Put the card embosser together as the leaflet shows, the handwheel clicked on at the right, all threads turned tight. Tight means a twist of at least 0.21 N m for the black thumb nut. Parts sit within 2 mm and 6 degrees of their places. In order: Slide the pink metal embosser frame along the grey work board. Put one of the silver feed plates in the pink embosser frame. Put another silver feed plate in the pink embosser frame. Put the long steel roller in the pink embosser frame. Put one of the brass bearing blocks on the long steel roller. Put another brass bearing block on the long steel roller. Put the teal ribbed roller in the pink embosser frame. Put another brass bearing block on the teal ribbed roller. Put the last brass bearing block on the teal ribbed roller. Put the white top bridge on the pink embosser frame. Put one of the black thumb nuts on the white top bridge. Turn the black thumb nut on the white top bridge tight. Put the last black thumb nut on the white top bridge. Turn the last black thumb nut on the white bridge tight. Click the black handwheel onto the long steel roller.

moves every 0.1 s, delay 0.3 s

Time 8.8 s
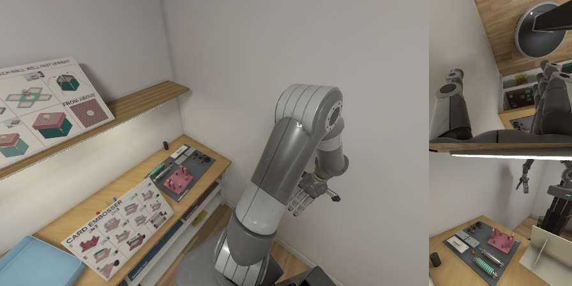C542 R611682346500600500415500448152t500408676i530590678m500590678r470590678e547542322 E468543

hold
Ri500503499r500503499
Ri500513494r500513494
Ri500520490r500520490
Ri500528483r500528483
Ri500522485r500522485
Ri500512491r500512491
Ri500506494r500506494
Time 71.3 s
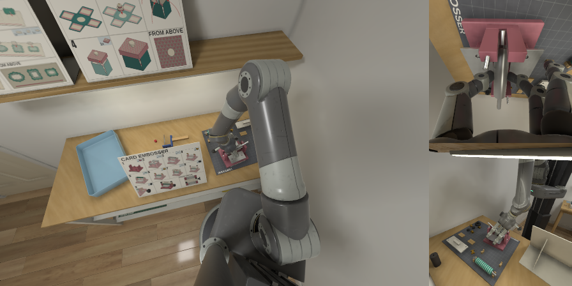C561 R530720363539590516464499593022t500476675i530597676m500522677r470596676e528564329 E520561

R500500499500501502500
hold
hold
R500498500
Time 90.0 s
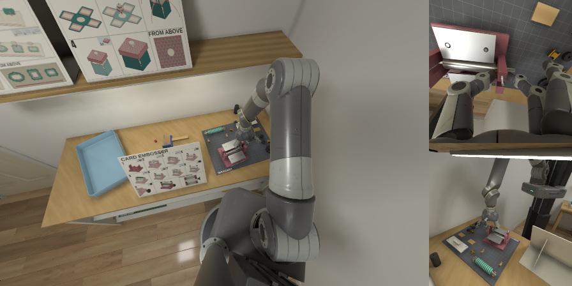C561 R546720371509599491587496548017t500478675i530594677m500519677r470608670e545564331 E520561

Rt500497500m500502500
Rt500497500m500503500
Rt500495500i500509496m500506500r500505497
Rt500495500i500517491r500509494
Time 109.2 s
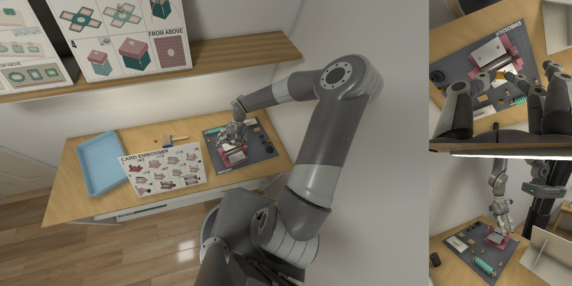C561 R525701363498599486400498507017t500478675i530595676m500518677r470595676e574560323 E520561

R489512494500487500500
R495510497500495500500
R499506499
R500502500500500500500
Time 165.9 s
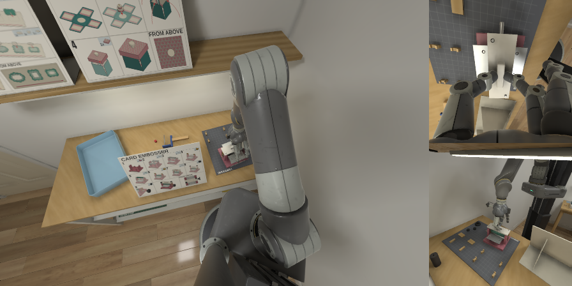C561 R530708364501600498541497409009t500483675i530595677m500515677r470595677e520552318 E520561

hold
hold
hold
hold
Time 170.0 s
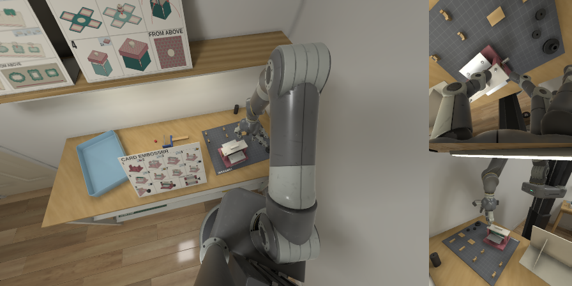C561 R549703376502600500598498479037t500469676i530624657m500529678r470624657e541551322 E520561

R527518517501456501500
R526521517500456501500
R525522516500455500500
R525522516501455500500
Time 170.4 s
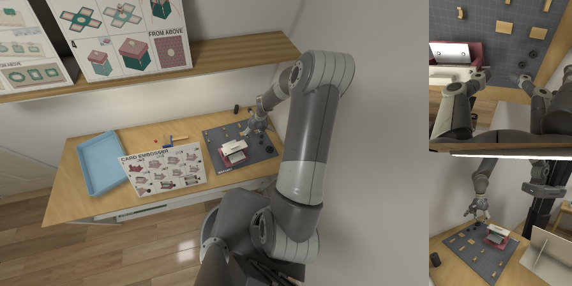C561 R562707384501600500588499547037t500469676i530624657m500529678r470624657e558558326 E520561

R525522515500455500500
R525522515500456500500
R524522515500458500500
R520519513501465500500
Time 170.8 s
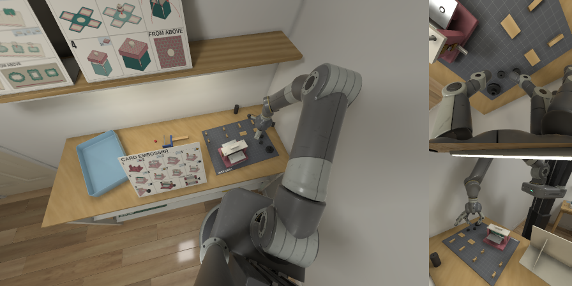C561 R573717392500600500537500593037t500469676i530624657m500529678r470624657e573570330 E520561

R515516510501473500500
R509512506500484500500
R504508502500493500500
R501503501501497500500
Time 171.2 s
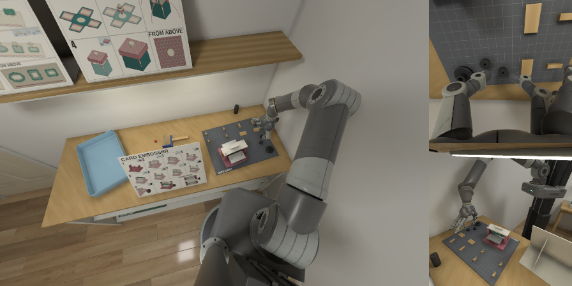C561 R583726398500600500475500597037t500469676i530624657m500529678r470624657e584584332 E520561

R500501500
hold
hold
hold
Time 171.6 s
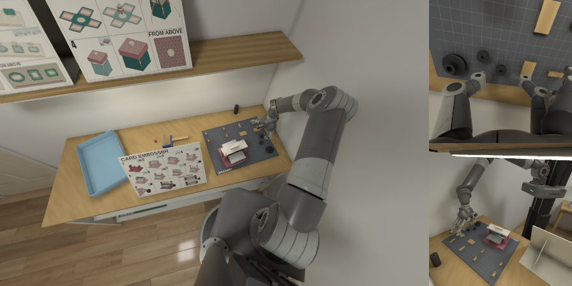C561 R586730400500600500459500591037t500469676i530624657m500529678r470624657e587589332 E520561

R500504500t500501500m500499500
R500509500
R499512500
R499512500500501499500t500504500m500496500
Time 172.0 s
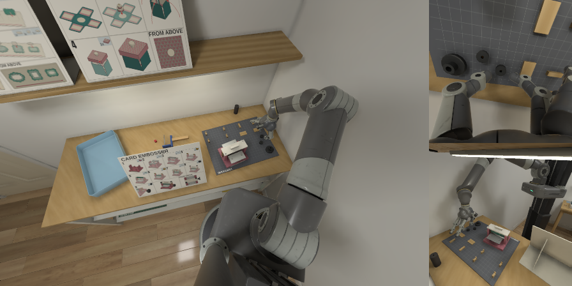C561 R586730400500600500460500591037t500469676i530624657m500529678r470624657e587589332 E520561

R500508500t500505500m500495500
R500503500500500500500t500505500
R500501500t500505500m500495500
Rt500505500m500495500
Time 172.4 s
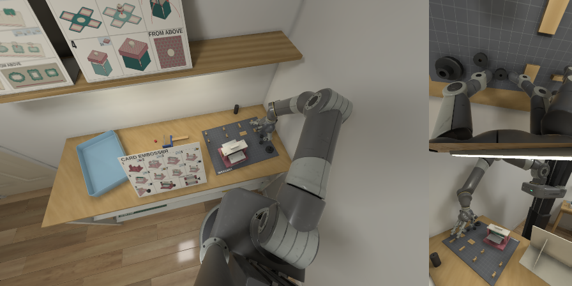C561 R585736400500600500460500592030t500472676i530624657m500526678r470624657e586593334 E520561

Rt500501500m500498500
Rt500507497i500498503m500489496r500496503
Rt500513495i500495504m500480492r500493506
Rt500517493i500493506m500475489r500492506
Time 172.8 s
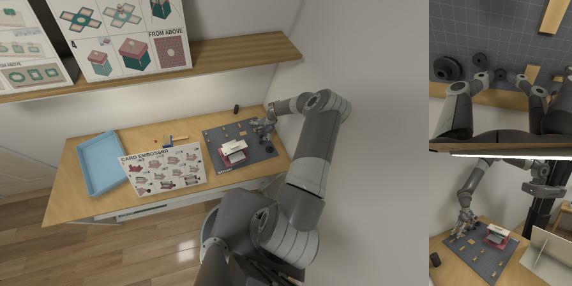C561 R585736400500600500460500592023t500476676i530624657m500522678r470624657e586593334 E520561

Rt500515494i500492506r500492506
R499496499500499500500t500516494i500492506m500475489r500492506
R497490498500497500500i500492506r500492505
R491482495500492500500i500492505r500492505
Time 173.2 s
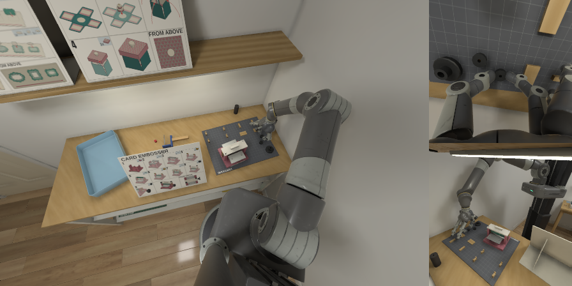C561 R585736400500600500460500592020t500477675i530619661m500521677r470617663e586593334 E520561

R484475491500485500500i500492505r500492505
R476470486500478500500i500492505r500492505e499469489
R471467482500473500500i500492505r500492504
R467466480500470500500i500492504r500492504
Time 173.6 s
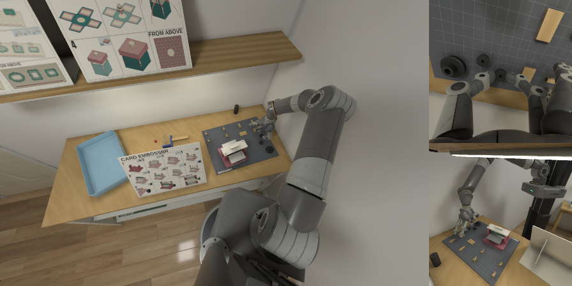C561 R582730398500600500452500588020t500477675i530609668m500521677r470608669e586589333 E520561

R464467479499469500500i500492504r500493504
R463469478499468499500
R462472477499468500500
R461476477499469500500
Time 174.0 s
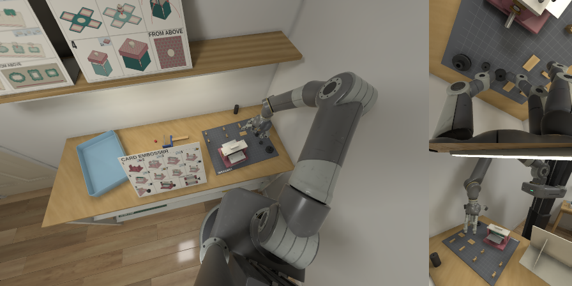C561 R567714389500600501416500555020t500478675i530599674m500521677r470598675e583570326 E520561

R463481478499471500500
R469489482499477500500
R478496487499484500500
R488503494499491501500
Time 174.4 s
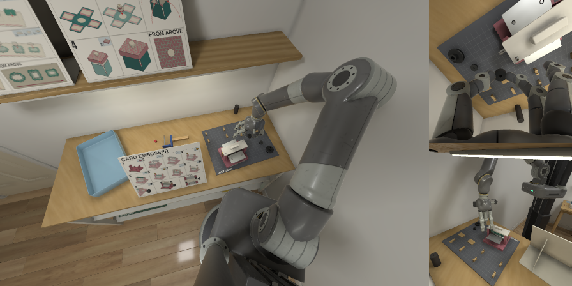C561 R552704380501600501401501516020t500478675i530596676m500521677r470595676e579561322 E520561

R495507497499496501500
R499505499
R500502500
hold
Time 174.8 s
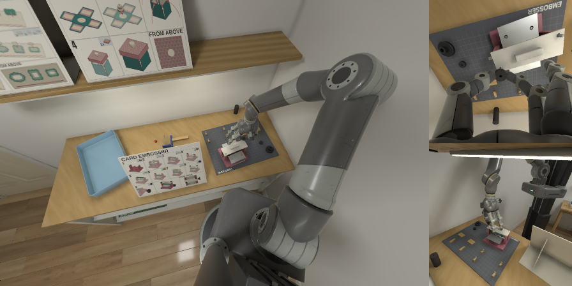C561 R544703375500600500400500494020t500478675i530596676m500521677r470595676e576558321 E520561

hold
hold
R500502499
R500504499
R501505500500500501500
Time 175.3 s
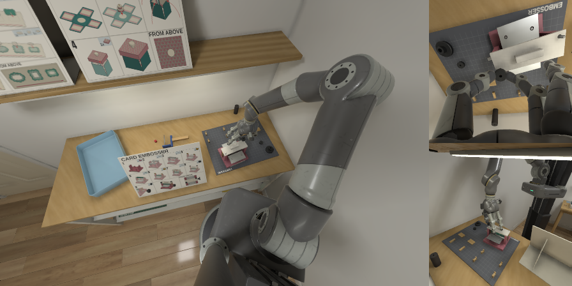C561 R544704375500600500400500493020t500478675i530596676m500521677r470595676e576559321 E520561

R501505500
R500505500
R500505500
R500505500
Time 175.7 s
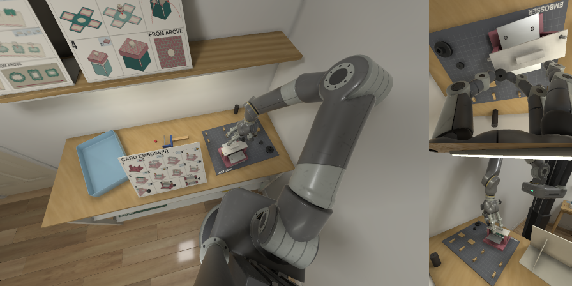C561 R544706375499600500400499494020t500478675i530596676m500521677r470595676e577560322 E520561

R500504500
hold
R500500500
hold
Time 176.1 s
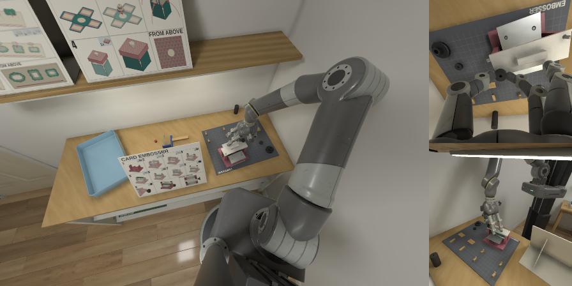C561 R544708375499600500400499494020t500477675i530596676m500520677r470595676e577561323 E520561

hold
hold
hold
hold
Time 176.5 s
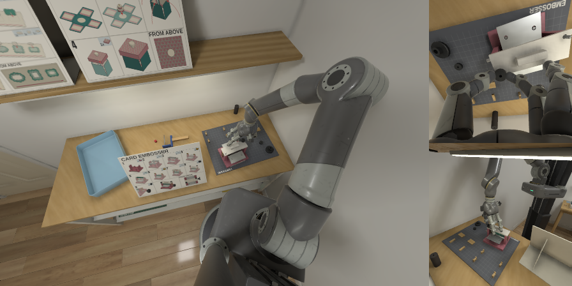C561 R544708375499600500400499494019t500477675i530596676m500520677r470595676e577561323 E520561

R500500499500524500500e482491501
R501500499500548500500
R500500500500555500500
R500500500500556500500
R500500500500557500500
R500500500499557500500
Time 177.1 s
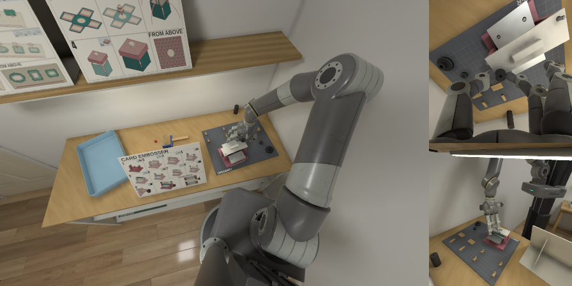C561 R544708375499600501404499529019t500477675i530596676m500520677r470595676e571559323 E520561

R500500500499557500500
R500500500500558500500
R500500500500558500500
R500500500500558500500
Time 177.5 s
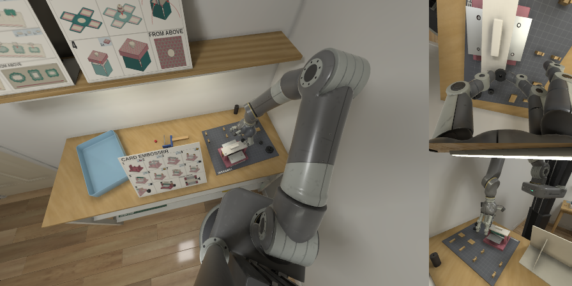C561 R544708375500600500461499592020t500477675i530596676m500520677r470595676e562556324 E520561

R500500500500557500500
R500500500500557500500
R500500500500558501500
R500500500500558501500
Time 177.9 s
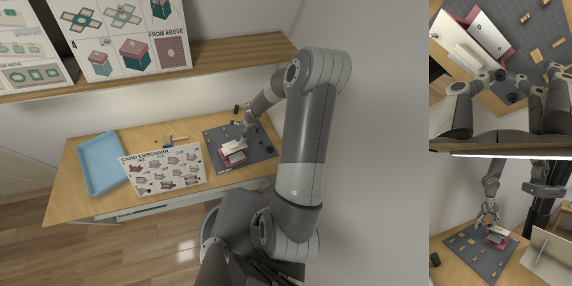C561 R544708375500600501557500582020t500477675i530596676m500520677r470595676e548554324 E520561

R500500500500558500500
R500500500499557500500t500514495i500499500m500479492
R500500500500537500500t500506498m500491497
R500500500500513500500t500499500i500501500m500501500
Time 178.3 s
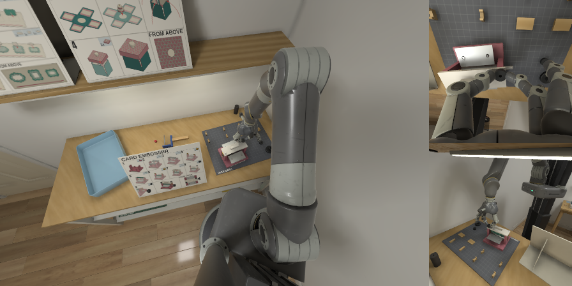C561 R544708375499600501598501518020t500477675i530596676m500520677r470595676e541554324 E520561

R500500500500501500500t500498500i500501500m500502500
R501501500500497500500t500497500m500503500
R500501500500479500500t500496500m500503500
R500500500500457500500t500494500i500512494m500505500r500512493
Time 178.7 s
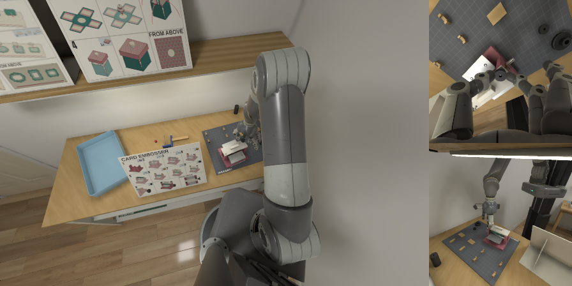C561 R544708375499600501592501462022t500476675i530595676m500521677r470595676e534555324 E520561

R501499500500445500500i500517490r500517491e526497499
R501498500501442500500i500520487m500504500r500520488
R500496500501442500500i500515489r500516489
R500495500500442500500i500512491r500512491
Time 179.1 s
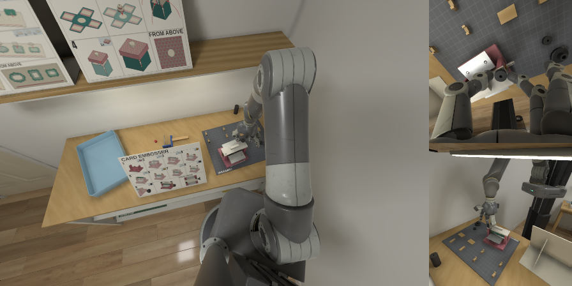C561 R544709375499600500600501494029t500472675i530598675m500525677r470597676e537555324 E520561

R500496499500442500500i500508494r500509493
R500497500500442500500i500505496r500505495
R500498500500443499500r500502498
R500499500500443499500r500502498
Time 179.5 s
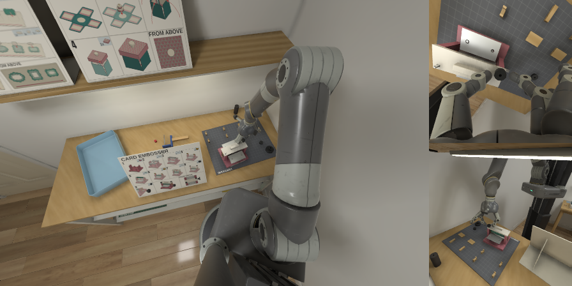C561 R544707375499600501557500582036t500469675i530621660m500529678r470621660e551553323 E520561

R500500500500443500500r500503497
R501500500500442500500r500505496
R501501500500443500500
R500503500500443500500
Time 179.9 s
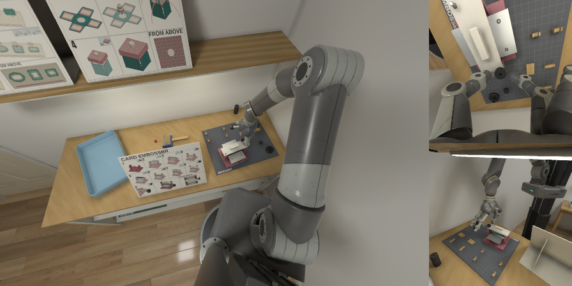C561 R544706375500600501483499599037t500469675i530624657m500529678r470621660e558554323 E520561

R500505500500443500500r500501499
R500506500500445500500
R500504500500462500500
R500501500501485500500
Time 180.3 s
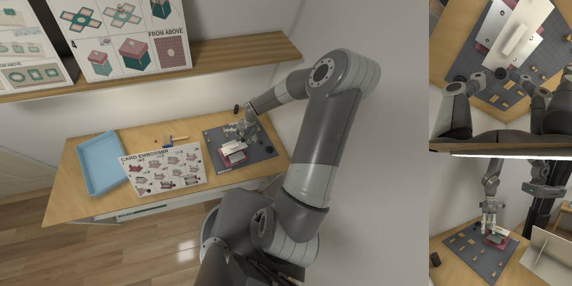C561 R544706375499600501412499548037t500469675i530624657m500529678r470625657e568557323 E520561

hold
hold
Rt500501500
R499501500500501500500t500509500m500491500
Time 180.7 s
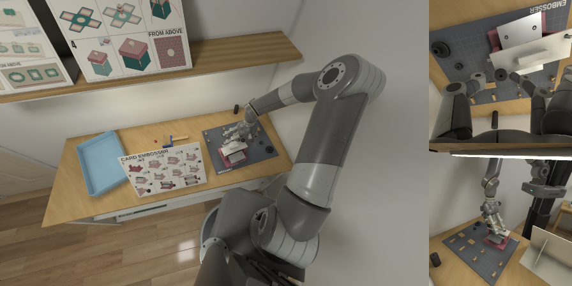C561 R544708375499600501400499493037t500469675i530624657m500529678r470625657e573559323 E520561

R499500500t500501500m500497500r500499501
R500500500500501500500t500507498i500495504m500489497r500496504
Rt500504500i500500499m500496500r500499500
R500500500500505500500t500503501i500501499m500501501r500501499
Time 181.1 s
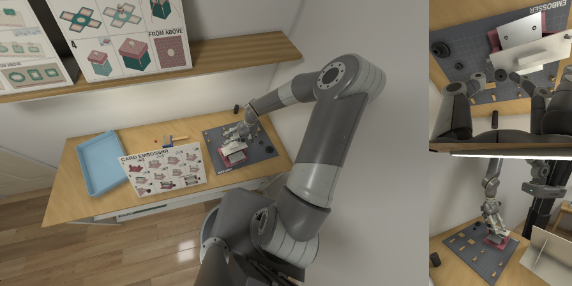C561 R544708375499600501400499494034t500471675i530624657m500528678r470625657e573559323 E520561

R500500500500525500500t500501500i500502498m500497499r500501499e495498501
R500500500499545500500t500507497i500497503m500486495r500495504
R500500499499554500500t500514494i500493506m500477491r500493506
R500499500500555500500t500514495i500492506m500478491r500492506
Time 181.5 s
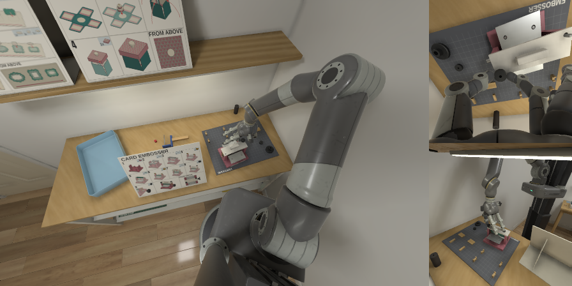C561 R544708375499600501400499503026t500475676i530624657m500524678r470624657e572559323 E520561

R500499499500556500500t500515495i500492506m500477491r500492506
R500499499500558501500i500492506r500492506
R500499499500558501500i500492505r500492505
R500499499499558500500i500492505r500492505
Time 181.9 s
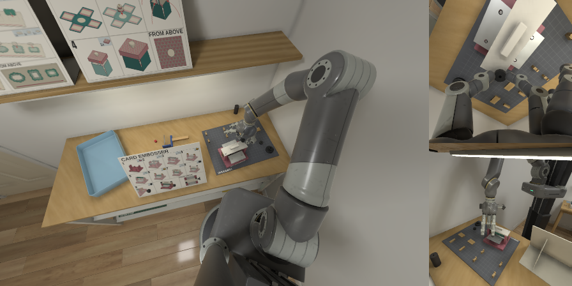C561 R544709375500600501427499568020t500476675i530618662m500520676r470618662e566557324 E520561

R500499499499558500500i500492505r500492505
R500499500500557500500i500492505r500492505
R500499499500558500500i500492505r500492505
R500499499500558500500i500491504r500493503
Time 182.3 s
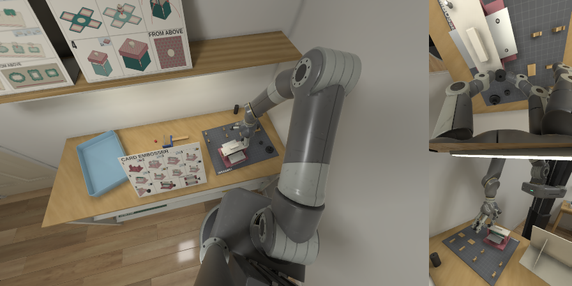C561 R544709375499600500507500600020t500477675i530608669m500520677r470608669e556555324 E520561

R500500499500557500500
R500500499500557501500
R500499499499558501500i500498501r500498501
R500499500499555500500t500511496m500481493
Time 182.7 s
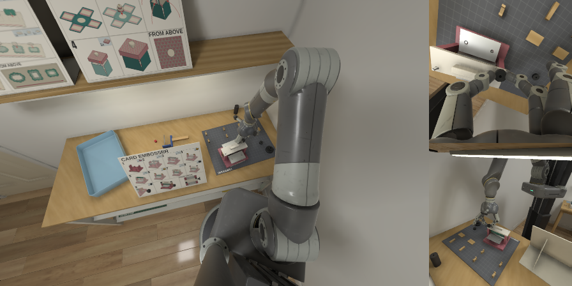C561 R544709375500600501583500556020t500477675i530599674m500520677r470599675e545554324 E520561

R499500500500535500500t500505499i500500501m500493498r500499500
Rt500499500i500501500m500501500r500501499
R500500500500500500500t500498500m500502500
R500500500500495500500t500497500m500503500
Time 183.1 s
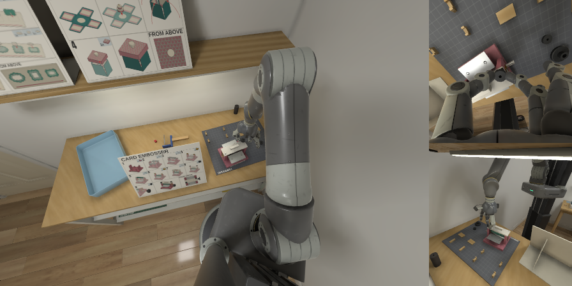C561 R544709375499600500596501472020t500477675i530595676m500520677r470596676e535555324 E520561

R499500499500477500500t500496500m500503500e513498500
R500500499500455500500t500495500i500513493m500505500r500511494
R502499500500444500500i500517491m500505500r500515491
R501497501501442500500t500497500i500522486r500521487
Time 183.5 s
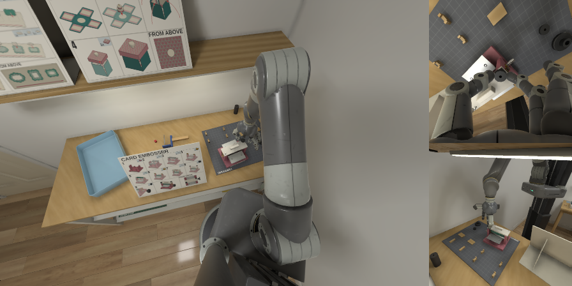C561 R544709375499600501595501469026t500474675i530596676m500524677r470596675e536555324 E520561

R499496500501442500500i500515489m500502501
R500495499500443500500i500511491r500509494
R501496499500443499500i500507494r500506495
R501497500500442500500i500505496r500506496
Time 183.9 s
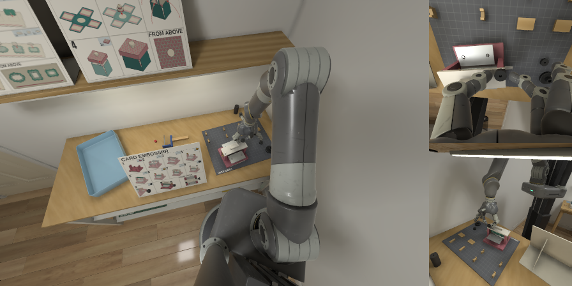C561 R544708375499600501591500541035t500470675i530612667m500529677r470610667e544554324 E520561

R499499500500442500500
R500500501500443500500r500503498
R500500500500443500500
R501500500500442500500
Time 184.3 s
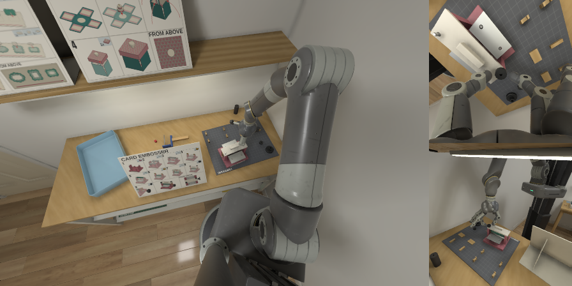C561 R544706375500600501525499597036t500470675i530623658m500529678r470622659e553553323 E520561

R501501500500442500500e525507500
R500503500501443500500
R500505500501444500500
R500505500500446499500
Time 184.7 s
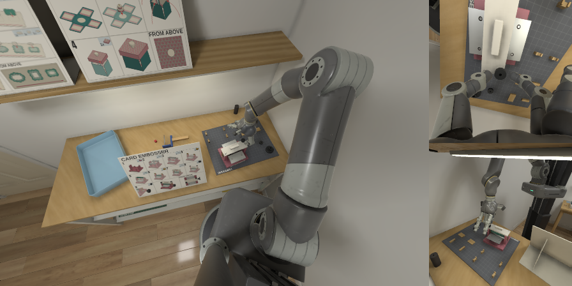C561 R544706375499600500431499572036t500470675i530625657m500529678r470625657e566556323 E520561

R500504500500464499500
R500502500500487500500
hold
hold
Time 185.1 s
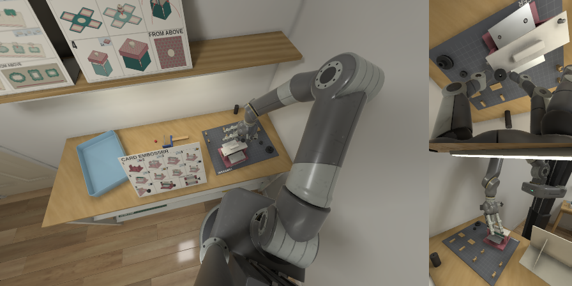C561 R544708375500600500400500505036t500470675i530625657m500529678r470625657e572559323 E520561

Rt500501501m500497500
R500500500500501500500t500509501m500495500
Rm500495500
R500500500500501500500t500505500m500495500
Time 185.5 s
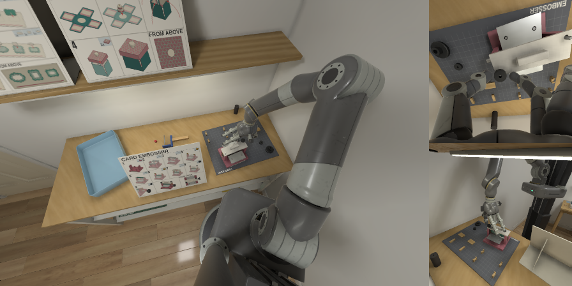C561 R544709375499600500400500493036t500470675i530625657m500529678r470625657e573560323 E520561

R500500500500502500500t500501500m500495500
R499500500500505500500t500502499m500499500
R499500500500524500500t500509497i500497502m500490497r500498501
R500500500500545500500t500516494i500493506m500481492r500495505
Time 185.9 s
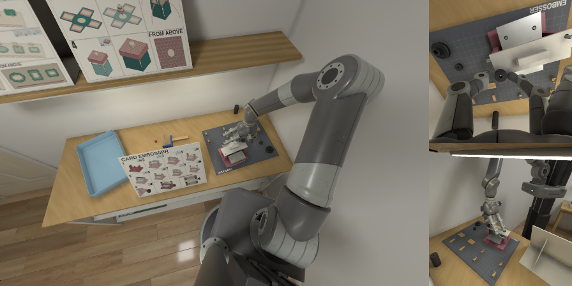C561 R544709375500600500400500495025t500475677i530625657m500524678r470625657e573560323 E520561

R500500499500554500500t500520492i500493506m500475489r500493506
R500499499500556501500i500492506r500492506
R499499500500557501500i500492506m500476490r500492506
R499499500500557500500i500492506r500492506
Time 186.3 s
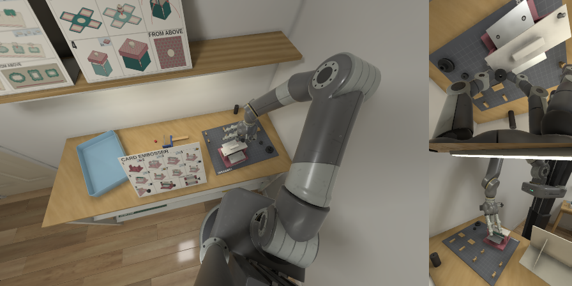C561 R544709375500600500409500541021t500477676i530620660m500521678r470622660e567558324 E520561

R499499500500558500500i500492505r500492505
R499499500500558501500i500492505r500492505e482497500
R500499500499558501500i500492505r500492505
R500499500499558500500i500492505r500492505
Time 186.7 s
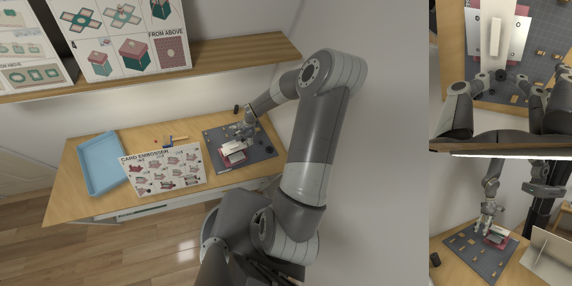C561 R544709375500600501463499593020t500478675i530612667m500521677r470613666e560556324 E520561

R499499500500557500500i500493504r500492505
R499499500500558500500
R500499500500558500500
R500499500500557500500
